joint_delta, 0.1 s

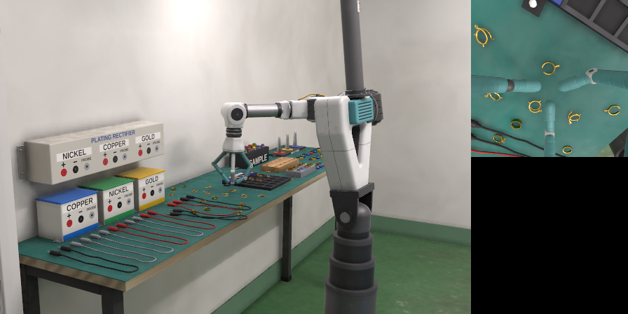R joints 88 45 -84 96 -96 88 46, 553 -153 13, 1 3 -100, -100 -7 -2, 26, tips 0 -19 168, 17 10 167, -16 10 168. Torso joints 263. Base. Camera -594 1526 542, 55 -81 -19, -83 -56 0

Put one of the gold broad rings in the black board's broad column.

R507397492465491518568499t500500500i500500500m500500500 B500500500
